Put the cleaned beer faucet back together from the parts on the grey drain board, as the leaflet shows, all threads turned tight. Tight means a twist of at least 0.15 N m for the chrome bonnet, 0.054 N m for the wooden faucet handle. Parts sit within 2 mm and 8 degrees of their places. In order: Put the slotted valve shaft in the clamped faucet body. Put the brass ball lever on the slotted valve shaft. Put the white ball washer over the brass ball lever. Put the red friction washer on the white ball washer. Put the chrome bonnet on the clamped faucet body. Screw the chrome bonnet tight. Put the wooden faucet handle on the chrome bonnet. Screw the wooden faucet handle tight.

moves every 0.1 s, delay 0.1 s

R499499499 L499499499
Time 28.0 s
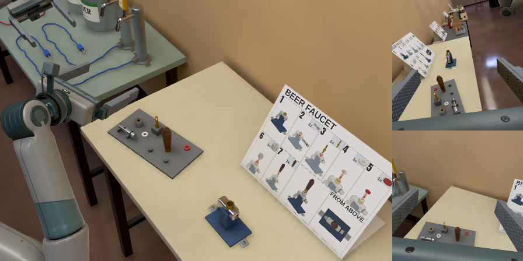C547 R451685463545535582585512449128e435728358 L391721556563516424422509438128e276750588

B500498505
B501493517
R499499498 B503487534
B505481549
B506476560
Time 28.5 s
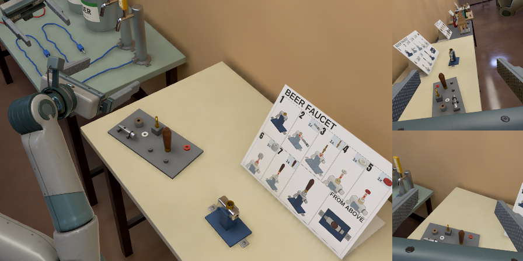C547 R451685471537535586589512456128e445728364 L384721559569515430428509431128e266750581

B507473568
B507473571
L499499499 B507474568
B506477561
B505481549
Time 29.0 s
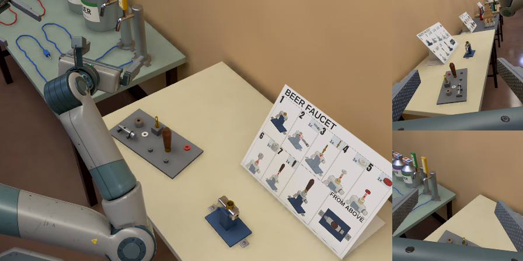C547 R449685492516535592597512479128e468728387 L363721560584516448447509416128e243750554

B503487534
B502494517
hold
hold
hold
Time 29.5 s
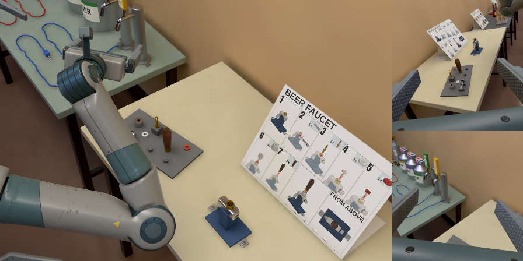C547 R447685497510535593598512485128e473728394 L357721561587516454452509413128e238750546

hold
hold
hold
R499500499
R498503502498498499500
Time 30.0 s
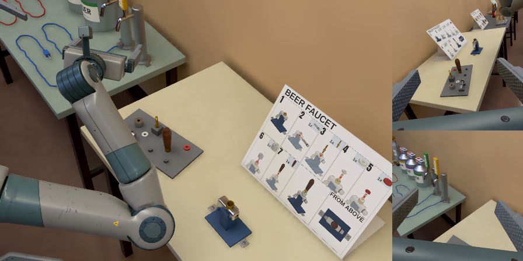C547 R447685497510535593598512485128e473728394 L357721560587516454452509413128e238750547

R496508507496496498500
R494515513493493496500e502495505
R492522518491490495500e502494507
R489529522488487494500e504491507
R487536525486484493500e504490510
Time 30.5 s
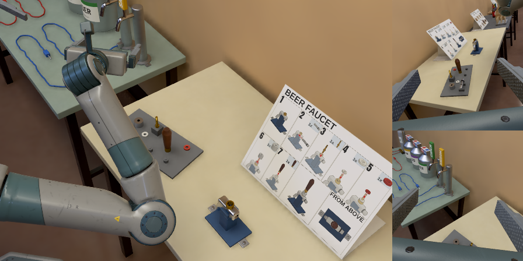C547 R445693503502544590600506494128e474726396 L357721560587516454452509413128e238750547

R486542527485481492500e504488512
R486548527484479491500e503488514
R486554526484478491500e503486515
R487559524483477491500e504484515
R489563521483477492500e504483515
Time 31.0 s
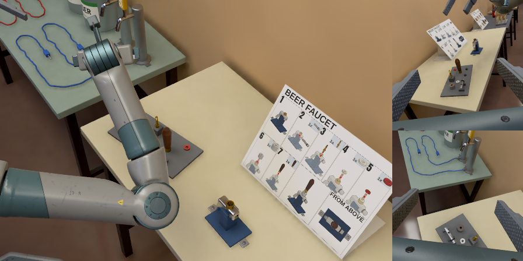C547 R439713515484564575597496524128e476720402 L357721561587516454452509413128e238750546

R493566517484477493500e503482517
R497567513485478493500e503482515
R502568508486479494500e503481514
R506565504487480494500e503481514
R511563499488482495500e502482514
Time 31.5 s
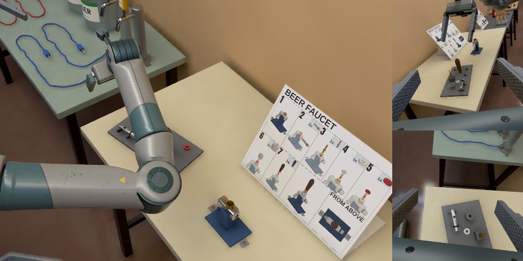C547 R438742522471581551583496555128e477713408 L357721561587516454452509413128e238750546

R516559496490484495500e502482512
R520553493491487495500e502482510
R522548491492489496500e501485510
R522541490493490496500e501486508
R521534490495492496500e501488506
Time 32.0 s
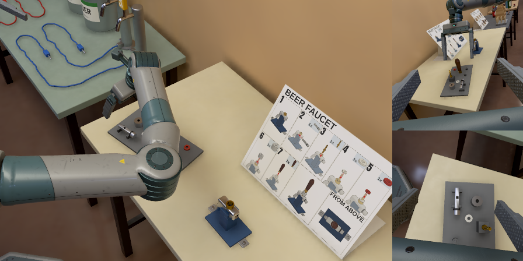C547 R445764520467588533571500571128e478706412 L357721561587516454452509413128e238750546

R518527491496494497500e500491506
R515519492497496497500e500493504
R510512494e500495504
R506506496
hold
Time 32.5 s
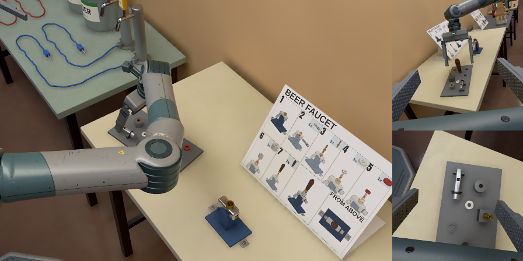C547 R451773517468591528566500575128e478703414 L357721561587516454452509413128e238750546

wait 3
R500499498500499500500
R499499498
R499498498
R499499498500500500500
hold
R500499498
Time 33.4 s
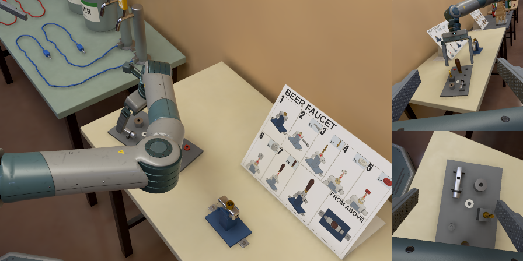C547 R451773517468591528566500576128e478703414 L357721561587516454452509413128e238750547

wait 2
R499499498500500500460
R499499498500500500460
R500499499500500500460
R500499499500500500460
R500499499500500500460
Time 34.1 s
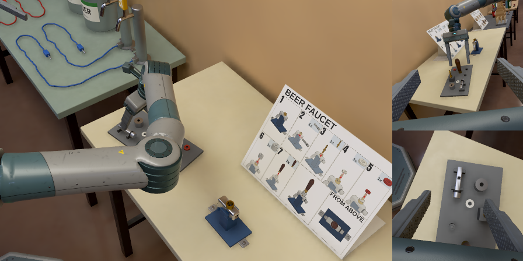C547 R451773517468591527566500576071e478703414 L357721561587516454452509413128e238750547

R499499499500500500470
hold
hold
R500502498
R499512499
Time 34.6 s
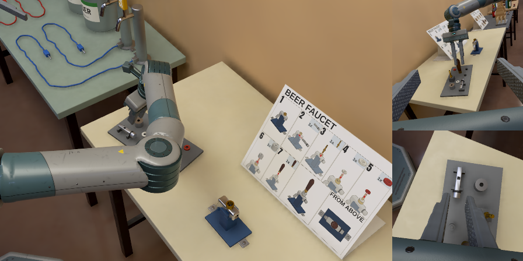C547 R451773517468591527565500576026e478703414 L357721561587516454452509413128e238750547

R498523499
R497533500501500500500
R497537501
R496537501
R496534502
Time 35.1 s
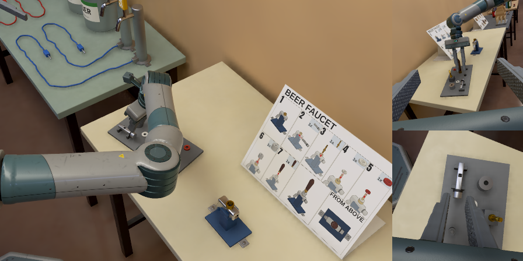C547 R450786518468591528565500576026e476710415 L357721561587516454452509413128e238750547

R496529502
R496524502
R497520501
R497516501
R498511500
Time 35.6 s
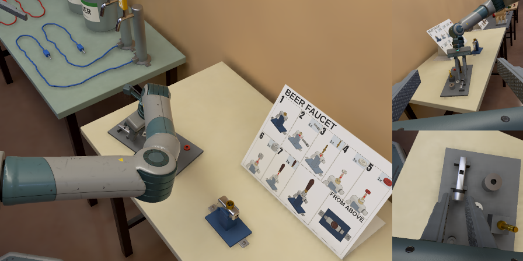C547 R449796519468591528565500576026e474717417 L357721561587516454452509413128e238750547

hold
hold
hold
R499499499500500500474
hold
hold
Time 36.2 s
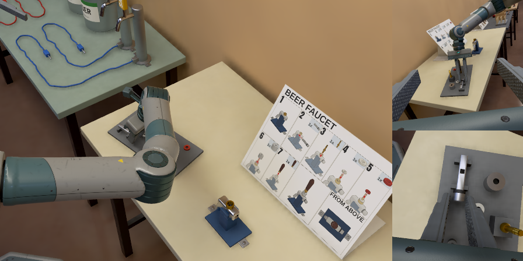C547 R449798519468591528566500576018e474717417 L357721561587516454452509413128e238750547

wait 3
R500498499
R500492499
R500483498
R502473494
R505467489500501500500
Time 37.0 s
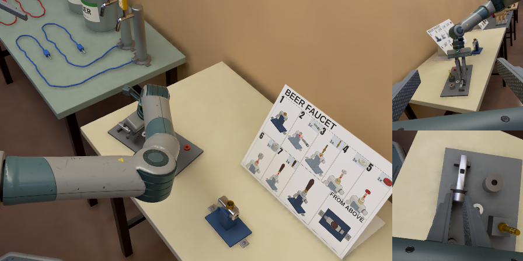C547 R449794519468591528566500575017e475715416 L357721561587516454452509413128e238750547

R512465477e510478477
R521466465500502500500e512476463
R527468453500502500500
R530469447500503501500
R532469445500503501500
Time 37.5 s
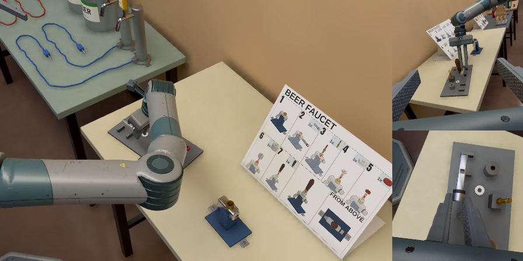C547 R457780505469591529568499574017e479706401 L357721560587515454452509413128e238750547

R532469445500503501500
R532470445500503500500
R532471445
R534473444499503500500
R536477444e494486452
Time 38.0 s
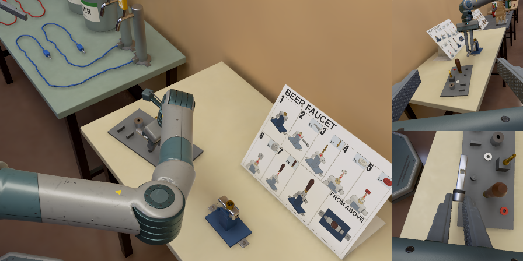C547 R471768482471591531571499571017e480699377 L357721560587515454452509413128e238750547

R539485444499503501500e493489457
R542491445500503501500e492491460
R544496446500503500500
R546498446500503500500
R546499446500503499500
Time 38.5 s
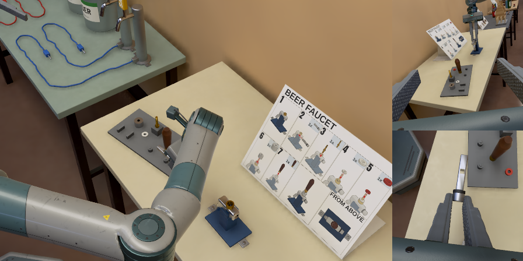C547 R489764460471590532574500567017e476696360 L357721560587516454452509413128e238750547

R545499446500503500500
R545499446500503499500
R545500446499503500500
R545500446499503500500e494497486
R545500447499503500500e495497490
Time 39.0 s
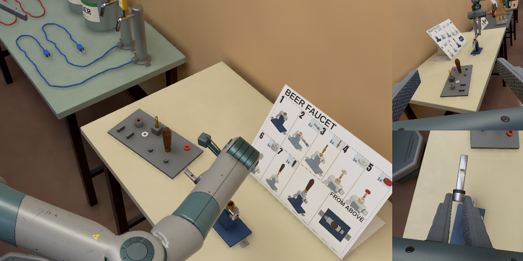C547 R508764437472590533577500564017e473696350 L357721560587516454452509413128e238750547

R546501448500503499500e498497495
R546504449500503499500
R547515456500503499500
R546528467499503500500
R541538481499503499500
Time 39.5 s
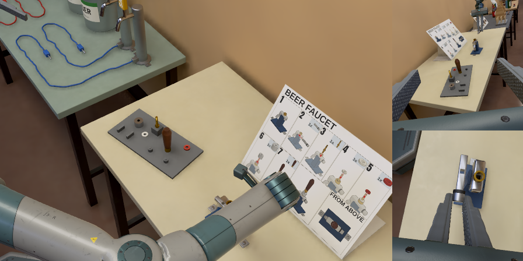C547 R528768418473590535579500561017e473697351 L357721560587516454452509413128e238750546

R534541491499503499500
R525536496
R516529498499502499500
R509519499
hold
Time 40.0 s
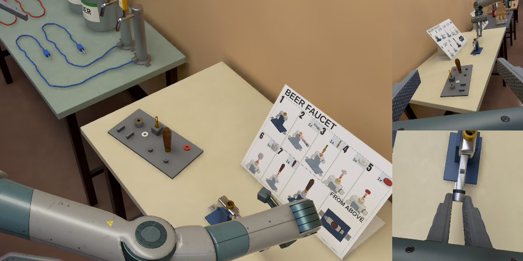C547 R539783415475590535581500558017e477704365 L357721560587516454452509413128e238750546

hold
hold
hold
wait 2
R498498501
hold
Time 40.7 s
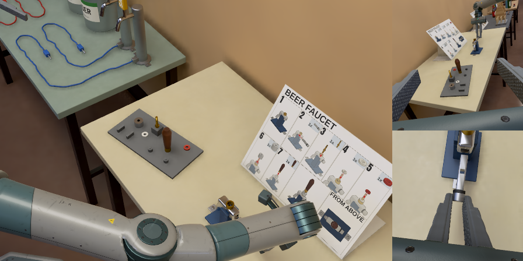C547 R539784415475591534581500558017e477705366 L357721560587516454452509413128e238750546

R498498501
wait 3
R498499500
R497499502
R496500504
R495499505
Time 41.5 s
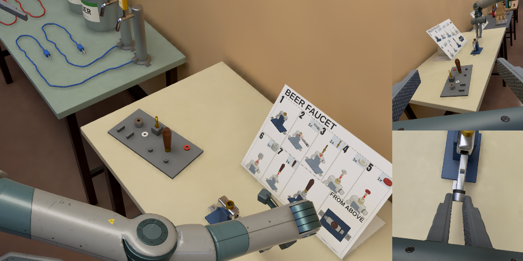C547 R539784416475591534581500558017e477705365 L357721560587516454452509413128e238750546

R495499505
R494499505501499499500
R495499505
R495499506
R495498505
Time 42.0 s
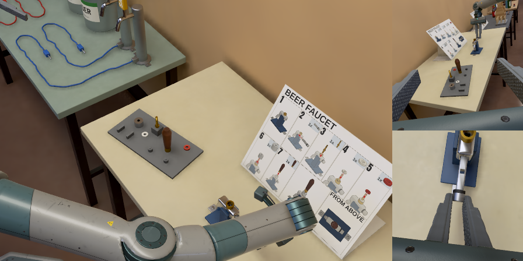C547 R537784418476591535581499559017e476705364 L357721560587516454452509413128e238750546

R494498505
R494498505
R495499505
R495499506
R495499506
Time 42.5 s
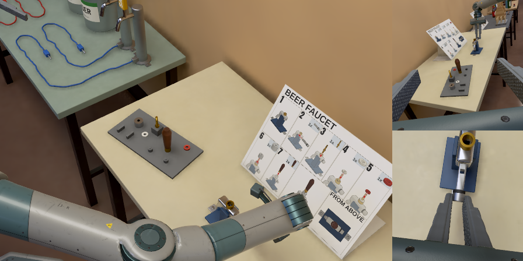C547 R535784420476591535581499559017e476705362 L357721560587516454452509413128e238750546

R494499506
R494499505
R494499505
R495499505
R495499505
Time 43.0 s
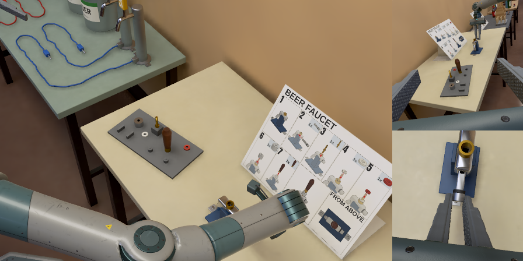C547 R533784423476591535581499559017e476705362 L357721560587516454452509413128e238750546

R495499506
R495499505
R495499505
R495499505
R495499506
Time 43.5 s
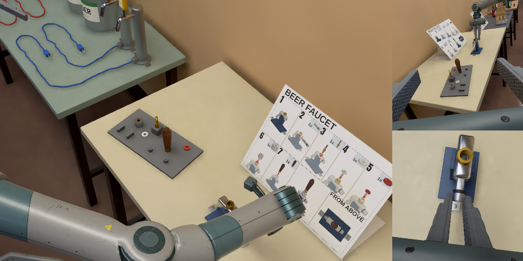C547 R532784425476591535581499559017e475705361 L357721560587516454452509413128e238750546

R495499505
R495499505
R495499505
R496499504
R496499503
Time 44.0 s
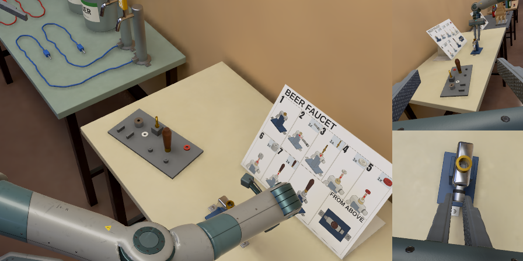C547 R530784428476591535581499559017e475705361 L357721560587516454452509413128e238750546

R497499502
R497499502
hold
hold
R498499501500500500510
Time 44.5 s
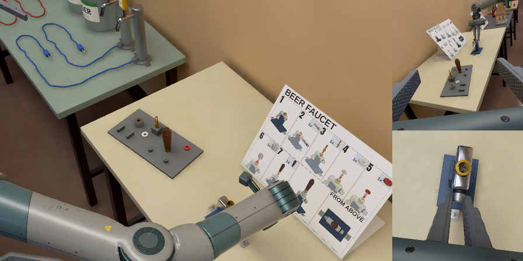C547 R529784429476591535581499559017e475705361 L357721560587516454452509413128e238750546

R498499500500500500509
R499499500
hold
hold
R500491498501501501500
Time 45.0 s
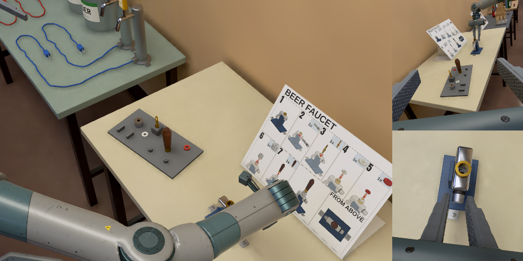C547 R529784429476591535581499559026e475705361 L357721560587516454452509413128e238750546

R501480497501502501500
R500470498502503501500
R497465503503503501500e500484492
R489468516504504501500
R479475532504505502500
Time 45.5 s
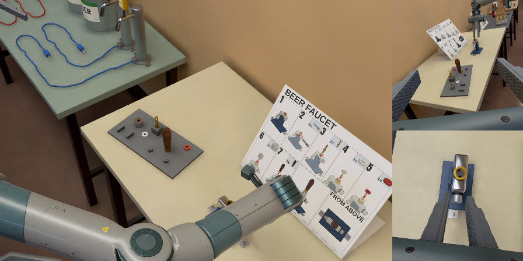C547 R529773430476589538583499556026e475700358 L357721560587516454452509413128e238750546

R470482545504506502500
R465487553505506503500
R462489556505505503500
R461491557506505503500
R461491557505505502500
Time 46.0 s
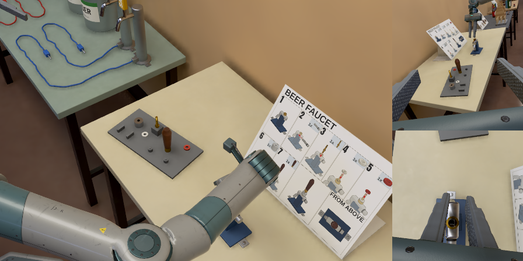C547 R515768451476586545587498549026e475700357 L357721560587516454452509413128e238750547

R462491557505506502500e504501513
R462491557505506502500e505499516
R462491557506506503500
R461491557506505503500
R461491556506505503500
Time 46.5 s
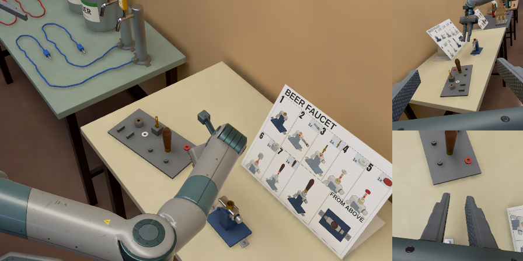C547 R500765475478582553591498541026e477700364 L357721560587516454452509413128e238750547

R461491556505505502500
R462491556505506502500
R462491557505506502500e506501533
R462493557505506502500e505501534
R463501555506505502500e504505536
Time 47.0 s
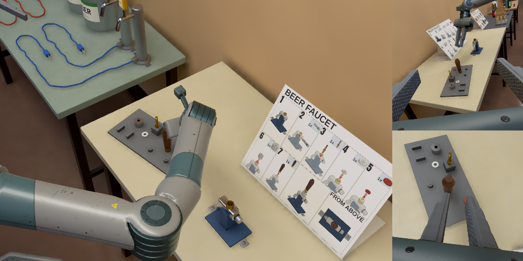C547 R484762499480577560594499533026e479701376 L357721560587516454452509413128e238750546

R464510553506506502500e503509538
R467523549506506503500
R470531544505506502500
R476532535504505502500
R482527527504503501500
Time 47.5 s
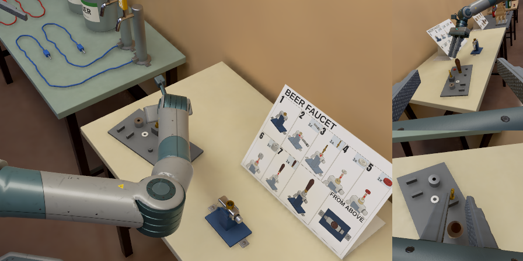C547 R471771520483572567597500526026e480707391 L357721561587516454452509413128e238750547

R489518516503502501500
R494509507
hold
hold
hold
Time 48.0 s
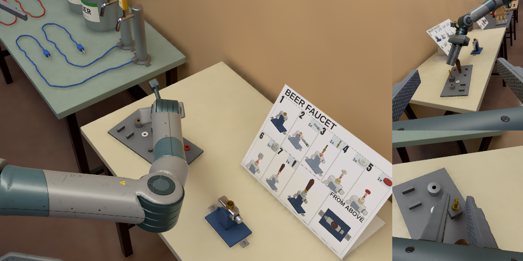C547 R468775525483571569597500524026e479711394 L357721561587516454452509413128e238750547

hold
hold
hold
R500499497
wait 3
R499510504
R498520508
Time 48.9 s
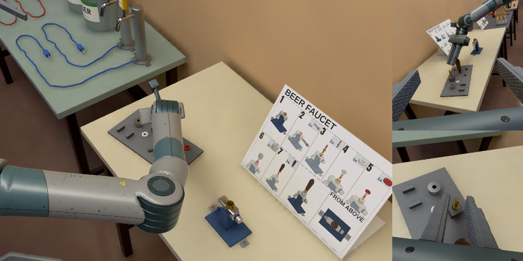C547 R468775524483571569597500524026e479711394 L357721561587516454452509413128e238750547

R496527511
R497525511
R497522510
R497518508
R498512505
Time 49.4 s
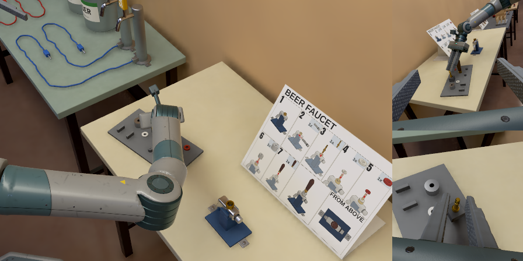C547 R467785529483571569597500524026e477717400 L357721561587516454452509413128e238750547

hold
hold
hold
hold
R500499498500501500474
hold
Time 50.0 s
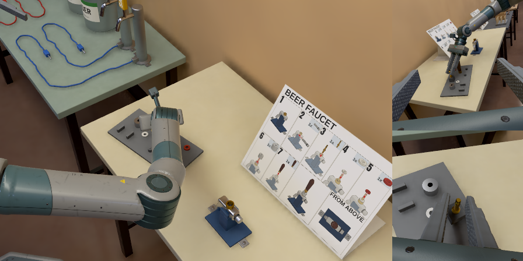C547 R467788530483571569597500524024e476718401 L357721560587516454452509413128e238750547

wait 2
R499499499
hold
R499494499
R499485499
R501473498
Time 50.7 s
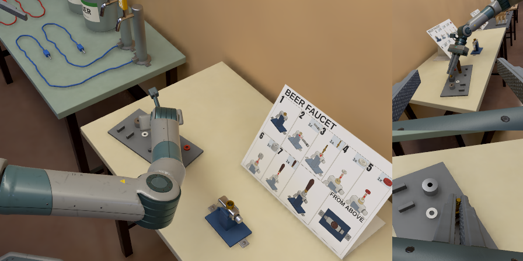C547 R467787530484571569597500523007e477718401 L357721561587516454452509413128e238750547

R503465496e505480497
R510463491e506477492
R521464485500501500500
R533469474500502500500
R542473465500504500500
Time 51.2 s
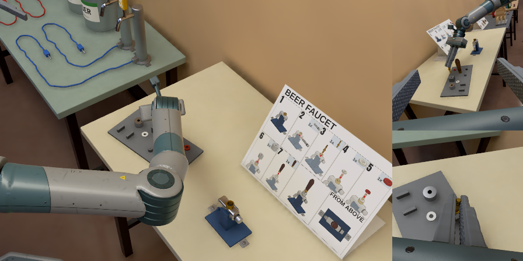C547 R471774527484571569597500522007e479709396 L357721561587515454452509413128e238750546

R544478453500504500500
R540482445500505500500
R534486438500504500500
R528489434500504500500
R525490432500504500500e490492440
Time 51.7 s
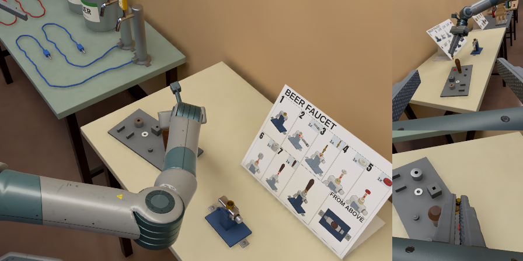C547 R488766507489571570599500516007e478705374 L357721560587516454452509413128e238750546

R523491432500504500500e488491443
R523491433500505500500e485490443
R523491433500505500500e483491446
R523491432500504500500e481491448
R524491432500504500500
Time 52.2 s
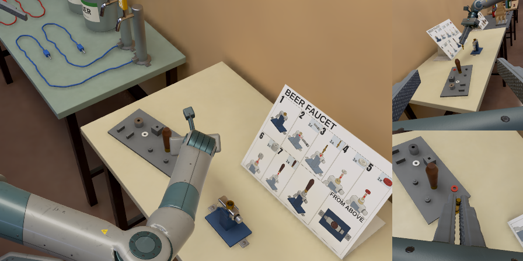C547 R498762479494571570600500509007e472701350 L357721560587516454452509413128e238750547

R524491432500504501500
R524491433500505500500
R522491436500504500500
R520493442500504500500
R516497453500503500500
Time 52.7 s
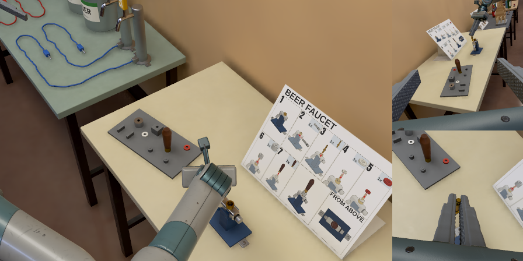C547 R508759451498571571600500503007e462698331 L357721560587516454452509413128e238750547

R511504468
R506507481
hold
hold
hold
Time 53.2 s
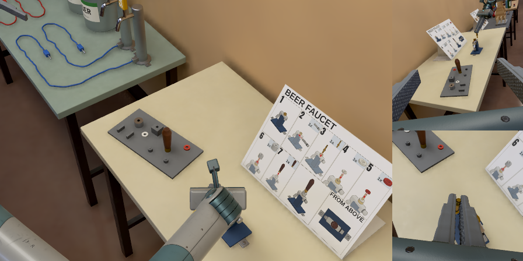C547 R512760440499571571600500501007e459698327 L357721560587516454452509413128e238750547

R499499499
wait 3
R499499500
R499499501
hold
hold
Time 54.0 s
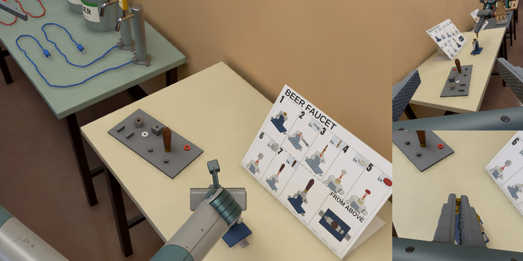C547 R512761440499571571600500501007e460698327 L357721560587516454452509413128e238750547

hold
R507499499
R516499499
R523499500
R525501501
R521503500500501500500
